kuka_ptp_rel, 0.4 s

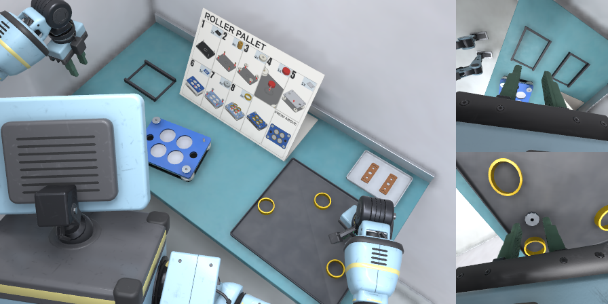R joints 117 110 -84 107 93 -92 -138, 297 -616 49, 1 2 -100, 71 71 2, 36. L joints 148 18 -102 53 113 -102 110, 626 180 251, 1 0 -100, 97 -25 1, 35. Torso joints 355. Base. Camera -142 -366 1231, 49 9 -87, 14 -99 -2

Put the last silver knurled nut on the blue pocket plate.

R: PTP_REL {A1 -0.19, A2 0.03, A3 -0.28, A4 -0.06, A5 -0.06, A6 0.46, A7 -0.10}
